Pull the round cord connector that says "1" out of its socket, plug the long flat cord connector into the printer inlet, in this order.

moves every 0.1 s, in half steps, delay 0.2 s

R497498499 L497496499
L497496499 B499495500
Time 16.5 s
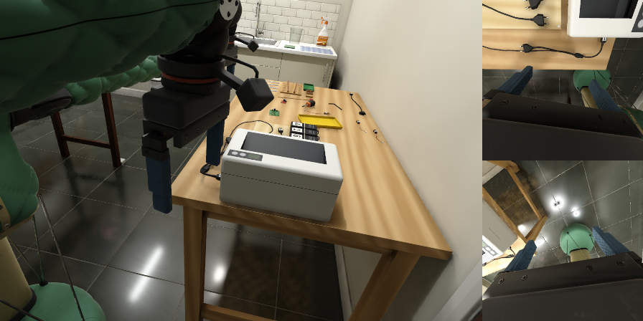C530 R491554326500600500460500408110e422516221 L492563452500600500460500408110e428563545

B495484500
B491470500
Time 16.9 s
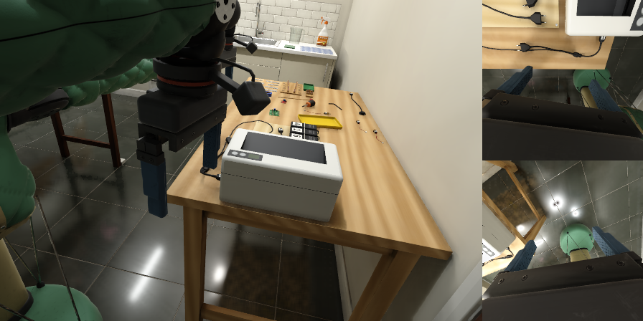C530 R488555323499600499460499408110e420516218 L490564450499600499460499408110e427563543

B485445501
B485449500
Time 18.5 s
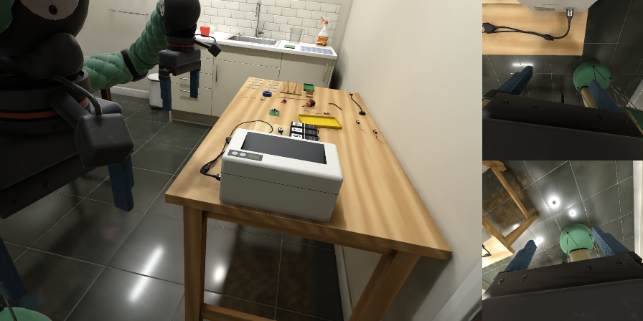C530 R468555298500600500460500408110e399516193 L469563425500600500460500408110e405563517

L512528492495494487473e490518501
L523550486495490479500e483534506
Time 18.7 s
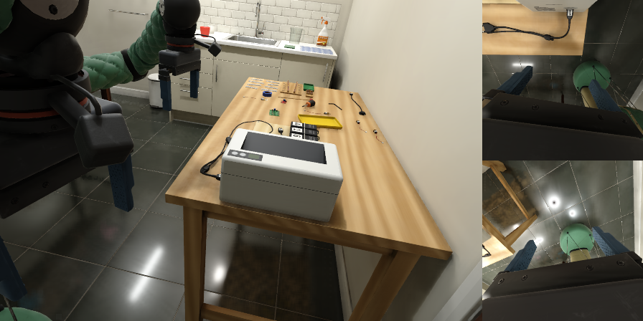C530 R467554298500600500460500408110e399516193 L469563425500600500460500408110e405563517

L530564483493488473471e479540505
L533574480492486469500e471546508
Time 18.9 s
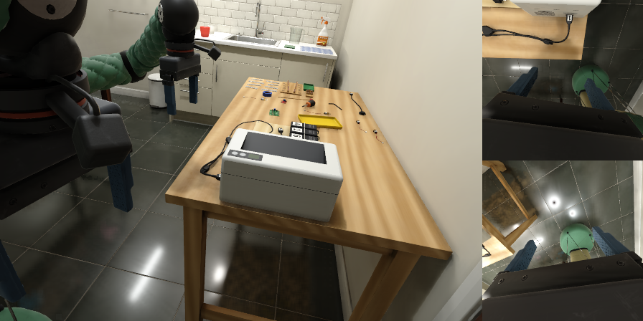C530 R467554298500600500460500408110e399516193 L471567424506600498463500407083e403565518

L535578480489486468473e470544504
L541584478489486468500e467540507
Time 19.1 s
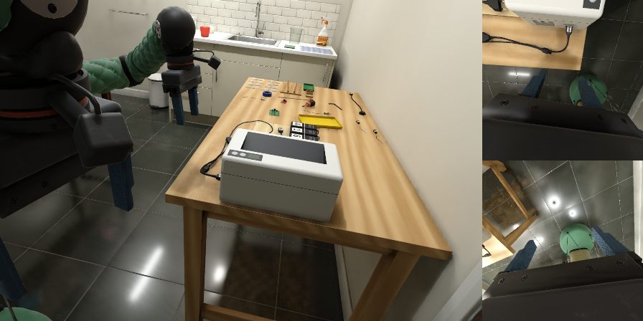C530 R467554298500600500460500408110e399516193 L475575422516599496467501406062e401569518

L543584479489486468500e473542501
L546580480493488473500e485530501
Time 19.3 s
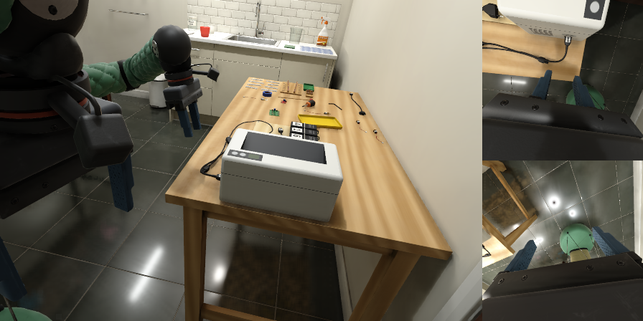C530 R467555298500600500460500408110e399516193 L479584420527596493472501404036e398574519

L547572484494492481500
L539554489497496491500
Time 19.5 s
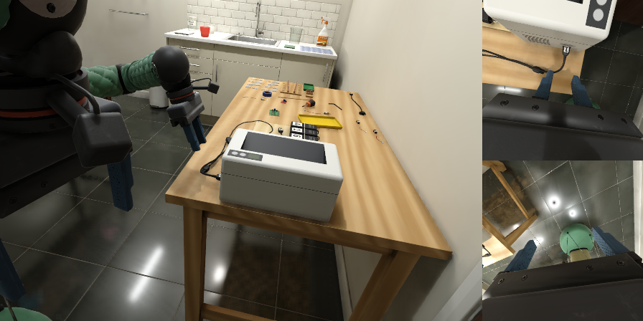C530 R467554298500600500460500408110e399516193 L484593417537592492477500403036e395578519

L527534493
L515516495e515500495
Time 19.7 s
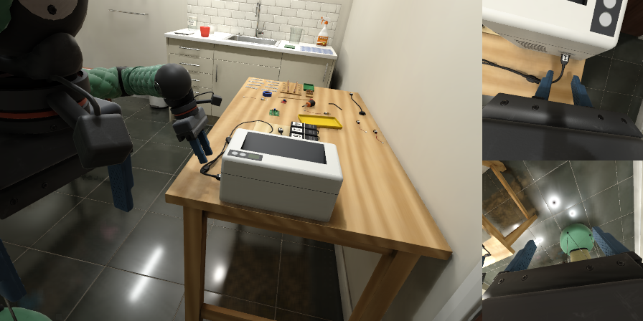C530 R467555298500600500460500408110e399516193 L489600416542590491479500402036e394580519

L506504498e513508494
Le509506495
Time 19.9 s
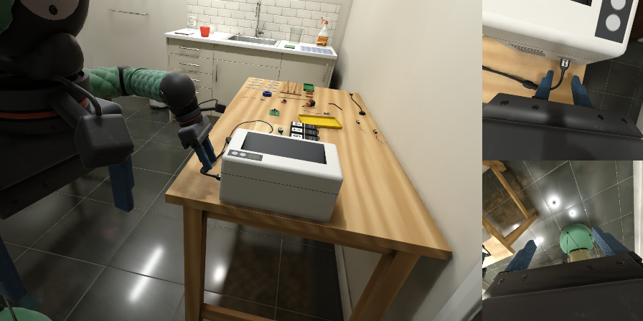C530 R467555298500600500460500408110e399516193 L492603415543590491480500402036e395580519

L497498499
hold
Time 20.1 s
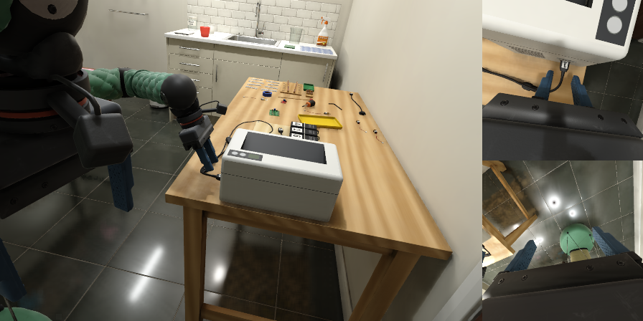C530 R467555298500600500460500408110e399516193 L492604415543590491480500402036e396581519

hold
hold
hold
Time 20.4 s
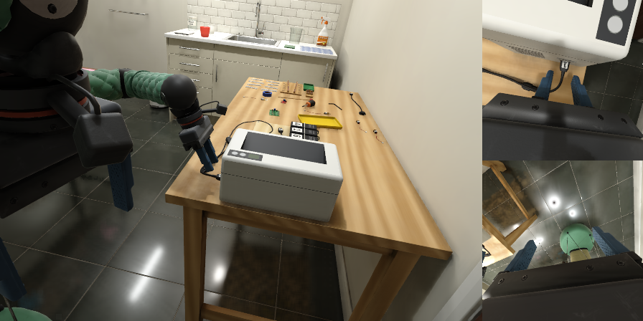C530 R467554298500600500460500408110e399516193 L492604415543590491480500402036e396582519

L497494499
L495492498
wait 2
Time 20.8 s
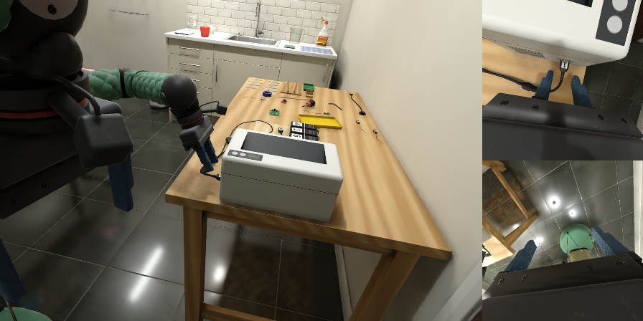C530 R467554298500600500460500408110e399516193 L492604415543590491480500402036e396582519

hold
L508508497
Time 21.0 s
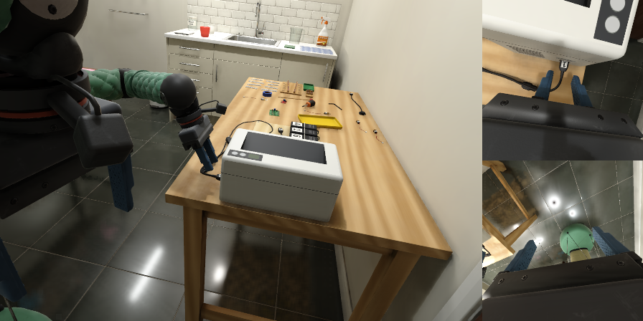C530 R467554298500600500460500408110e399516193 L492603415543590491480500402036e396582519

L515520495500498500500
L516524492
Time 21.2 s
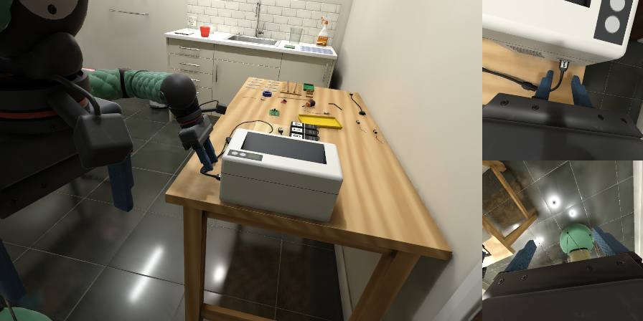C530 R467554298500600500460500408110e399516193 L492603415543590491480500402036e396582519

L515522495
L511518496
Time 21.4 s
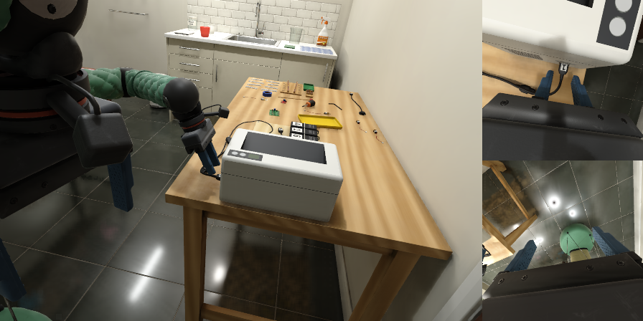C530 R467554298500600500460500408110e399516193 L494606414543590491480500402036e397581518

L508514497
L501508497
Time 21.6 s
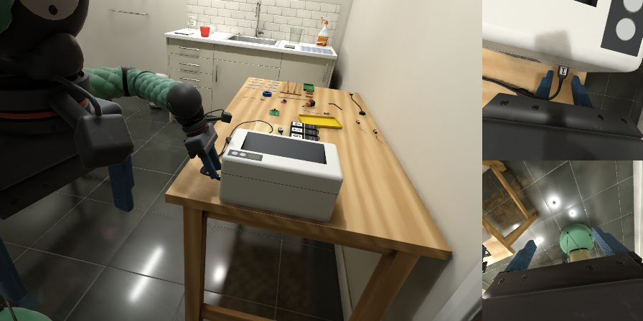C530 R467555298500600500460500408110e399516193 L496609414543590491481500402036e398580518

L499502498
hold
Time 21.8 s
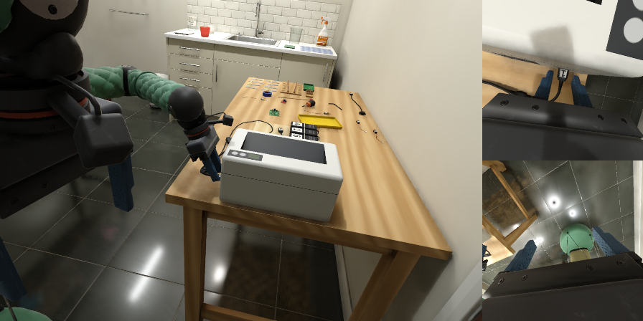C530 R467554298500600500460500408110e399516193 L497611414543590491481500402036e399579518

hold
L498498501500500500464
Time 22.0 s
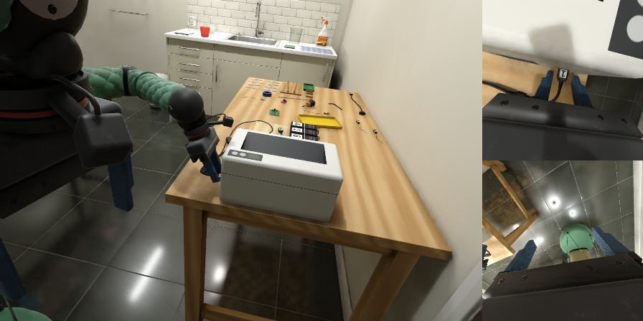C530 R467554298500600500460500408110e399516193 L497611413543590491481500402036e399579518

hold
L497496499
hold
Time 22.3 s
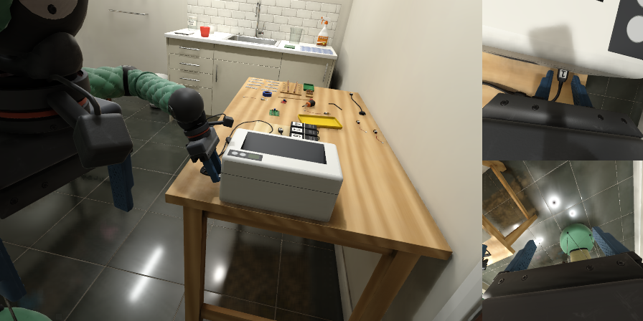C530 R467554298500600500460500408110e399516193 L497611413543590491481500402036e399579518

hold
hold
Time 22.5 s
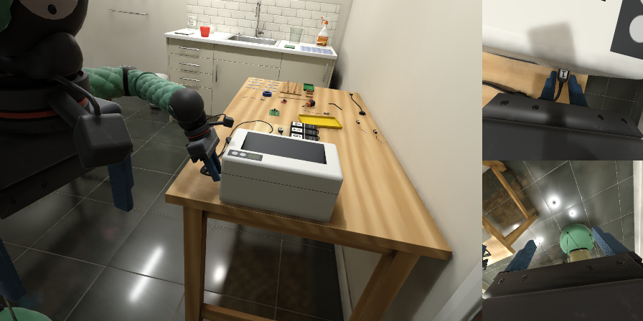C530 R467554298500600500460500408110e399516193 L497611414543590491481500402019e399579518

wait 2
L489496499
L479496501
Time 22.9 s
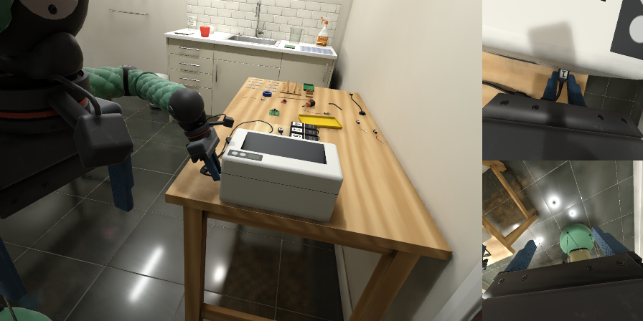C530 R467554298500600500460500408110e399516193 L497611414543590492481500402019e399579518

L465494503
L453494505501502502500
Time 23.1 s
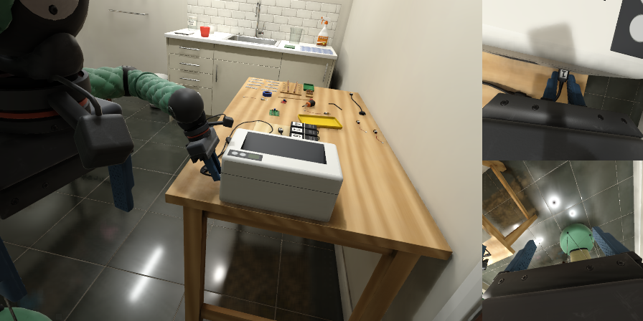C530 R468555298500600500460500408110e399516193 L497612414544590491481500402019e399579518

L456496507501508502500e474516505
L468500505501516502500
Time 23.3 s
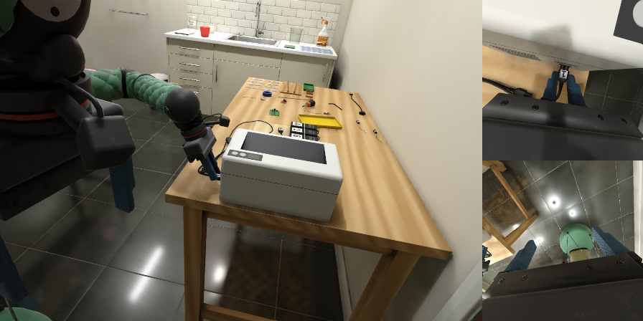C530 R468555298500600500460500408110e399516193 L494611414544590492481500402019e396581518

L480504505500526500500
L487504505500532500500
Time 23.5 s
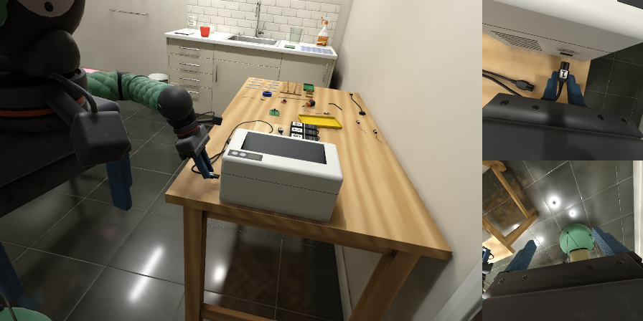C530 R467554298500600500460500408110e399516193 L489611415543590490477500403019e392585519

L489504506500536500500
L487502505500538500500
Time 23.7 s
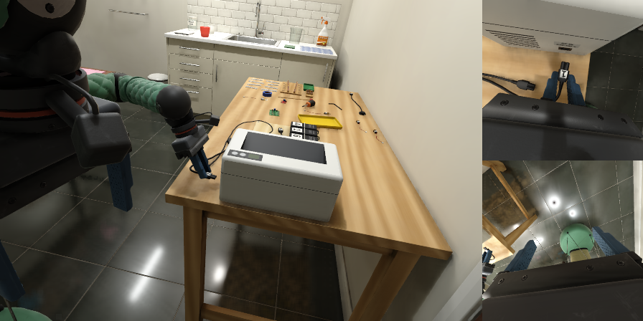C530 R467554298500600500460500408110e399516193 L487612415542590486467500406019e389587520

L487504505500538500500
L487504505500536500500
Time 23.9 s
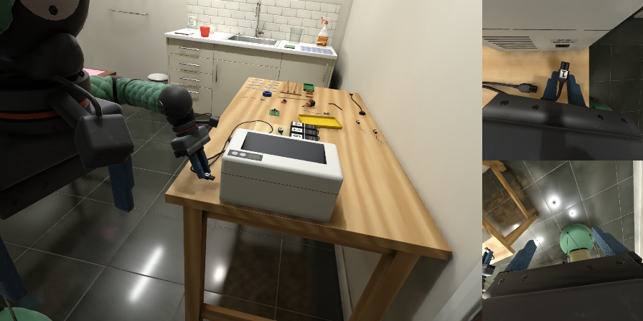C530 R468555298500600500460500408110e399516193 L487613416539590480455500411019e386590520

L487504505500538500500e487504500
L487504505500536500500e488502502
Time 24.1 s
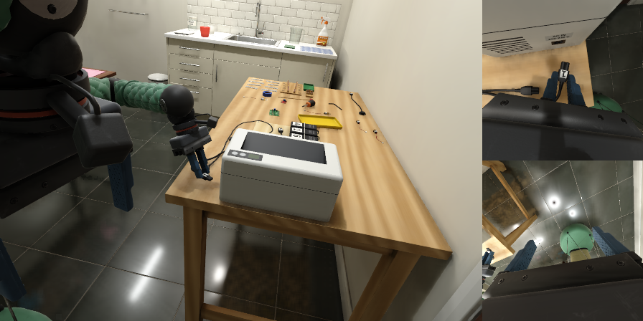C530 R467554298500600500460500408110e399516193 L485614417536590475443500418019e383592520

L487504505500534500500e492502501
L487502505500532500500e492502503
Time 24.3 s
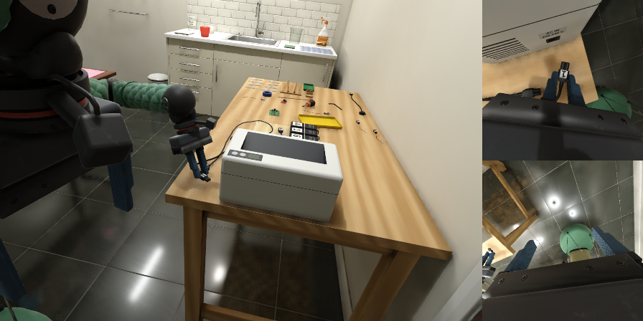C530 R467554298500600500460500408110e399516193 L484614417532590471432500426019e381594520

L489504504500524500500
L492510501500518500500
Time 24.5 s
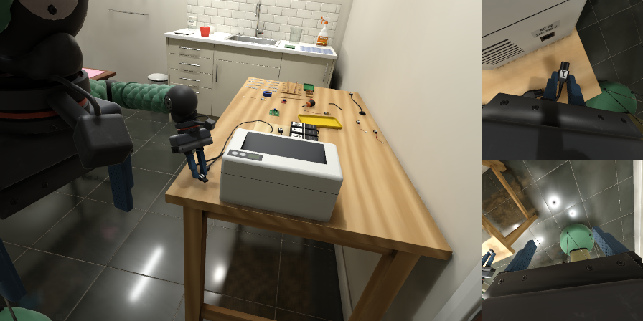C530 R467554298500600500460500408110e399516193 L483615418529590467424500435019e379595520

L494518500500510500500
L496522501500504500517
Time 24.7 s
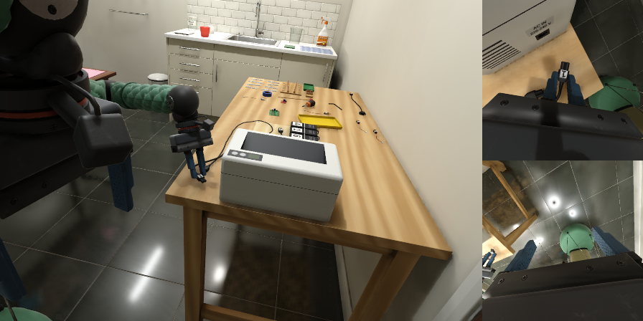C530 R467554298500600500460500408110e399516193 L482616418526590465419500442019e378595520

L498514501
hold
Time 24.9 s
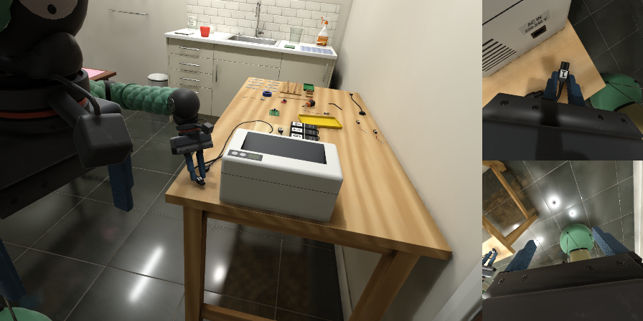C530 R467554298500600500460500408110e399516193 L482618418524590464417500444019e377596520

hold
hold
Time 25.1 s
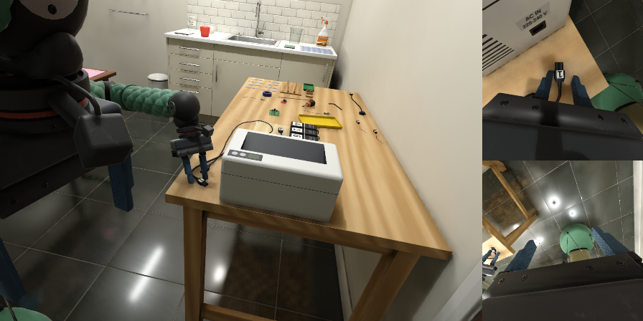C530 R467554298500600500460500408110e399516193 L482620418524590464417500444036e376596520

hold
L497480499500506500500
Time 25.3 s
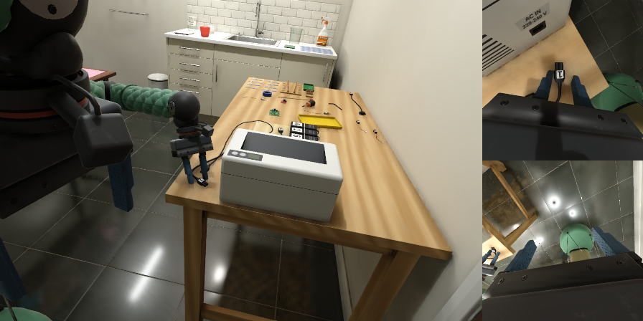C530 R467554298500600500460500408110e399516193 L482620418524590464417500444036e377596520

L498462501500512500500
L500456506500522500500
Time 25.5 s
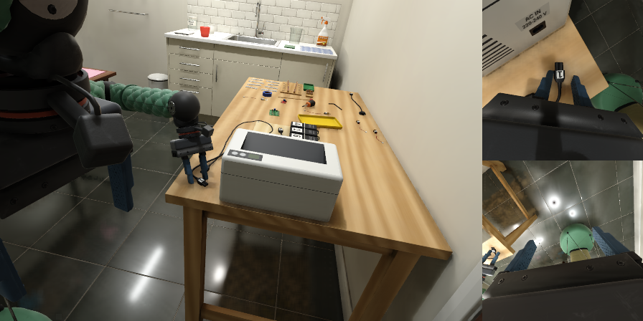C530 R467554298500600500460500408110e399516193 L482620418524590464417500445036e377596520

L501462515500528500497
L501478523500534500500
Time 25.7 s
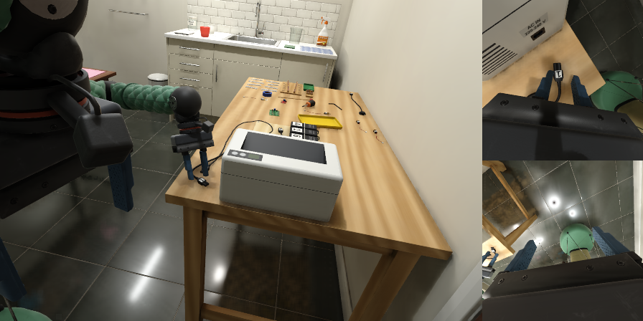C530 R467554298500600500460500408110e399516193 L482615419522590462414500449036e378596520

L505490526500536500500
L505496528500534500500e510486503
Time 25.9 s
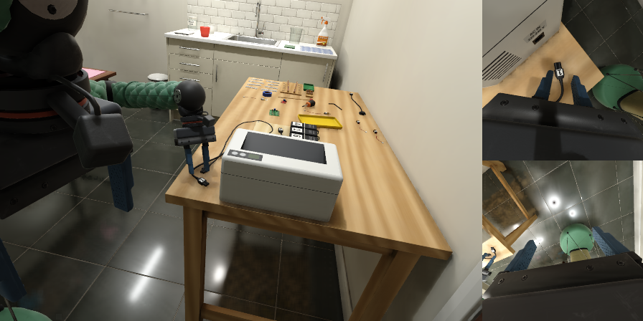C530 R467554298500600500460500408110e399516193 L482612421518590460409500459036e379595520

L504498530500534500500
L504498530500536500500
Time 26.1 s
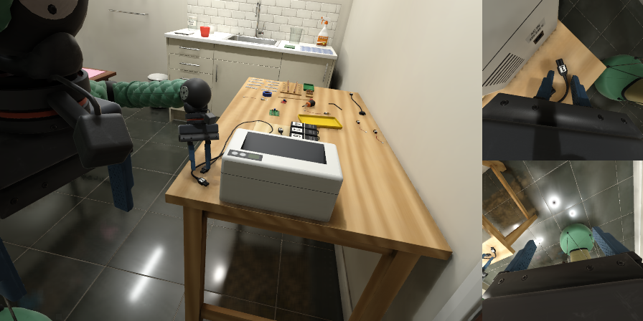C530 R467554298500600500460500408110e399516193 L483612423512590458404500472033e379596520

L504498530500536500497
L504498530500536500500
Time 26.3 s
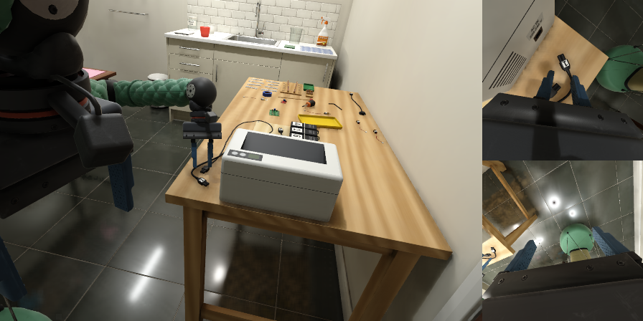C530 R467554298500600500460500408110e399516193 L484612427507590456401500484033e380595520

L504498530500534500500
L504496530502534499500
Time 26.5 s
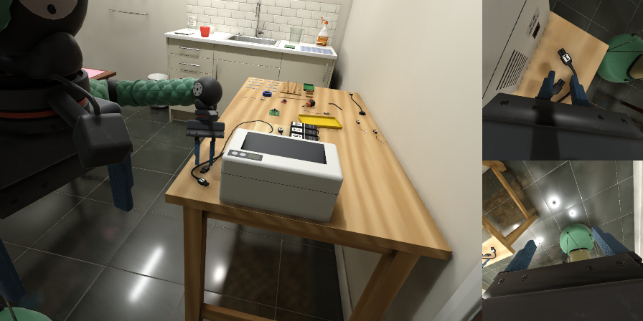C530 R467554298500600500460500408110e399516193 L485612430501590456400500497030e381594520

L504496530502534499500e523476500
L503498528500534500500e525474500
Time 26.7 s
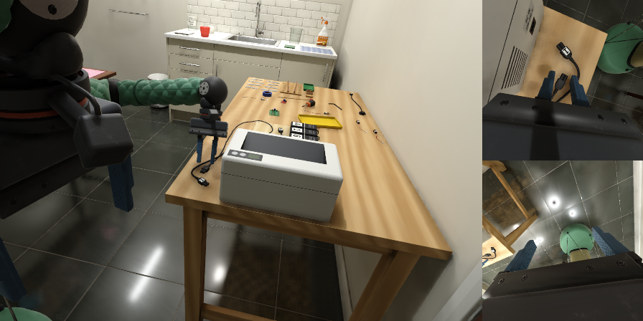C530 R467554298500600500460500408110e399516193 L485613433495590456401500510030e382594520

L503498528500530500497e523474500
L503498522500522500500
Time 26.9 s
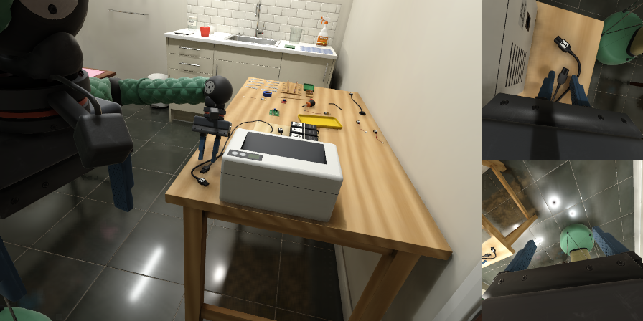C530 R467554298500600500460500408110e399516193 L486613437490590457403500522030e384592520

L500496513500516500500
L500496506
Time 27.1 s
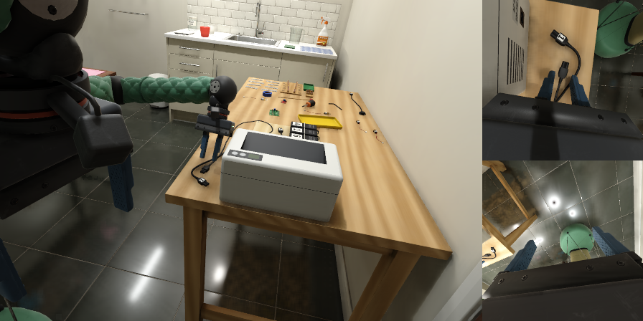C530 R467555298500600500460500408110e399516193 L487613440486590458405500532029e385590520

L499496503502504499500
hold
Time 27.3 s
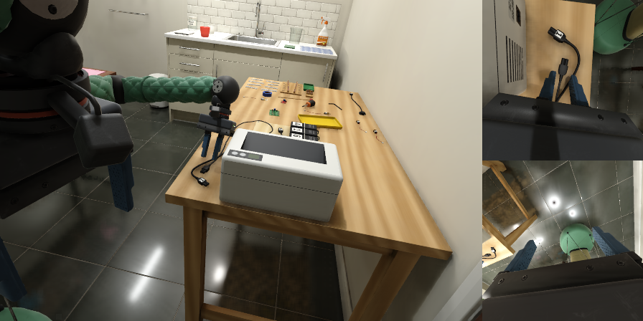C530 R467554298500600500460500408110e399517193 L487613441483590459407500537027e386589520

hold
L497496499500500500500
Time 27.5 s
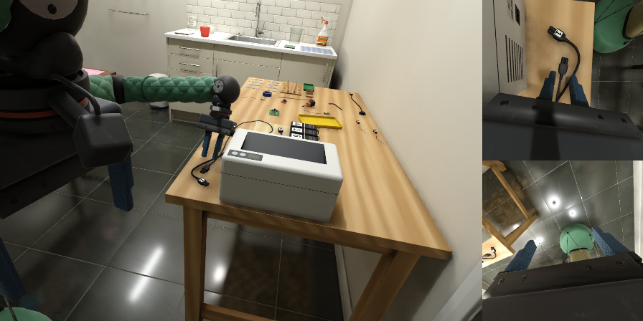C530 R467554298500600500460500408110e399516193 L487613441483590459408500538027e386589520

hold
L497498499
L496508493
L494520489
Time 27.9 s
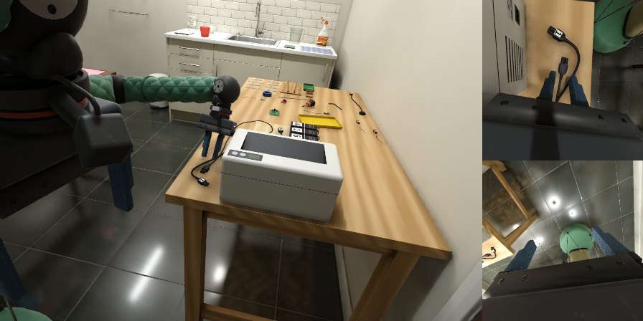C530 R467554298500600500460500408110e399516193 L487613441483590459408500538027e387589520

L494524487
L494522487
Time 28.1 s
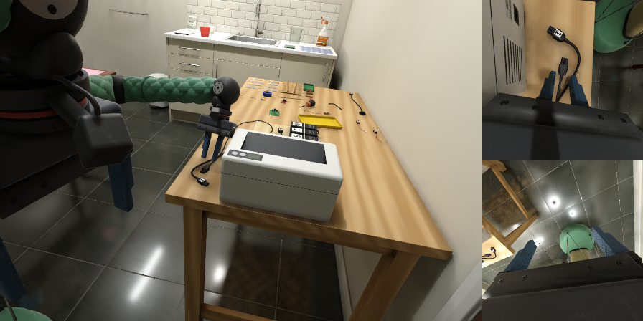C530 R467554298500600500460500408110e399516193 L487614440483590459408500538027e387589520

L494518489
L495514491
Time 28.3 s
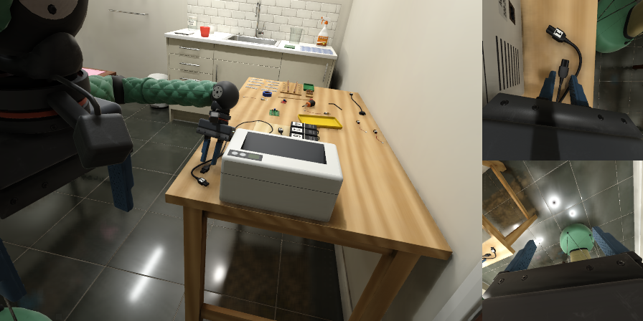C530 R467554298500600500460500408110e399517193 L486617439483590460408500538027e386589520

L496508493
L497502497
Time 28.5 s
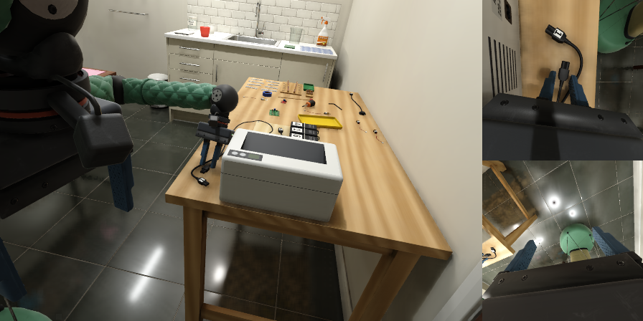C530 R467554298500600500460500408110e399516193 L486619438483590459408500538027e386590520

L497498499
L497496499500500500473
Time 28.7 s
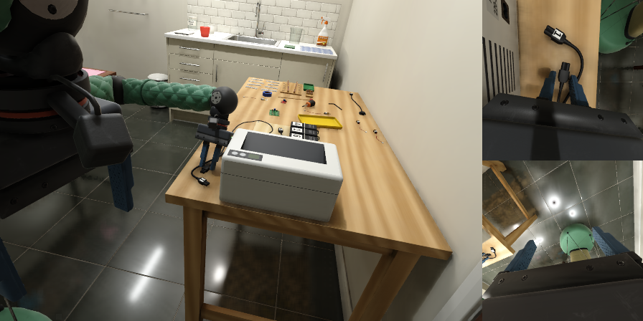C530 R467554298500600500460500408110e399516193 L486620437483590459408500538027e386590520

L497496499
hold
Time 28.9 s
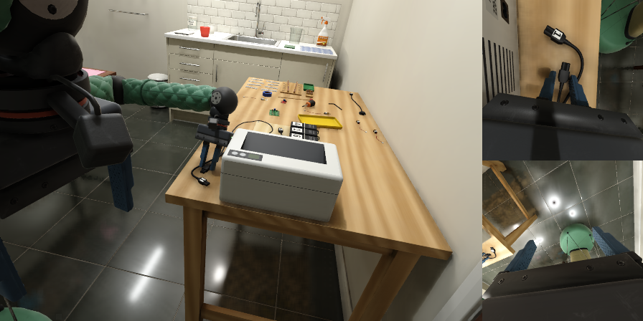C530 R467554298500600500460500408110e399516193 L486621437483590459408500538027e386590520

hold
hold
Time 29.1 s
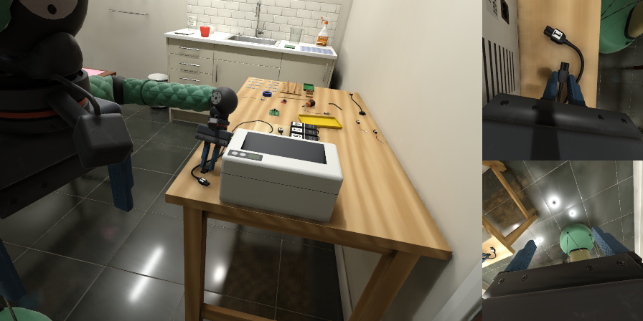C530 R467554298500600500460500408110e399516193 L486621437483590459408500538019e386590520

hold
L497476499500494500500
L497460497500486500500
L497460492499476498500
